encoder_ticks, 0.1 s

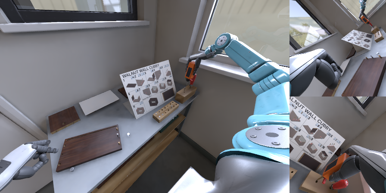R joints 58 86 -27 69 93 -69 -15, 489 -646 1025, 8 4 -100, 99 -8 7, 37, tips 11 17 128, 21 68 129, 3 69 131. L joints 75 72 -84 136 13 -22 62, 466 131 938, 40 -40 -82, -58 58 -57, 0, tips 21 -44 80, 17 -48 125, 6 -43 74. Torso joints 236. Base. Head -35 39. Camera 168 -50 1301, 63 -45 -63, -58 -82 0
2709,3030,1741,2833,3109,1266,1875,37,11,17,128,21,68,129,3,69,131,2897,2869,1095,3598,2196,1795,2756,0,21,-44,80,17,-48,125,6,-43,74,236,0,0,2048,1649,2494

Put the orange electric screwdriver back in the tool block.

2694,3037,1735,2838,3119,1286,1874,22,13,36,126,21,59,127,4,57,127,2896,2869,1095,3598,2195,1796,2757,0,22,-44,81,17,-48,125,6,-43,75,236,0,0,2048,1649,2494
